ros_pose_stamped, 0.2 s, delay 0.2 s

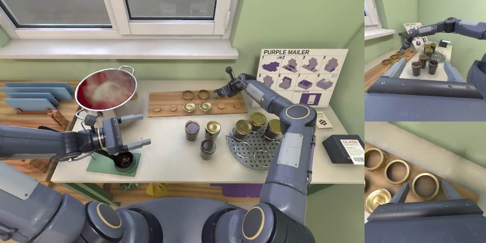R 761 -213 35, 50 34 -80, 57 -82 0, 82. L 372 133 253, 36 -92 -15, -93 -36 0, 96. Base. Head 0 54. Camera 47 0 755, 58 0 -82, 0 -100 0
right_pose: {position: {x: 0.7615, y: -0.2129, z: 0.0354}, orientation: {x: -0.905, y: -0.283, z: -0.303, w: 0.093}}
right_gripper: {position: 0.0817}
left_pose: {position: {x: 0.3715, y: 0.1333, z: 0.2534}, orientation: {x: 0.625, y: -0.429, z: 0.538, w: 0.368}}
left_gripper: {position: 0.0964}
base: {forward: 0.0000, left: 0.0000, turn_left: 0.000}
head: {pan: -0.001, tilt: 0.951}

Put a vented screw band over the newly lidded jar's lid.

right_pose: {position: {x: 0.7614, y: -0.2131, z: 0.0275}, orientation: {x: -0.905, y: -0.282, z: -0.304, w: 0.092}}
left_pose: {position: {x: 0.3712, y: 0.1332, z: 0.2534}, orientation: {x: 0.625, y: -0.429, z: 0.538, w: 0.368}}
head: {pan: 0.002, tilt: 0.950}
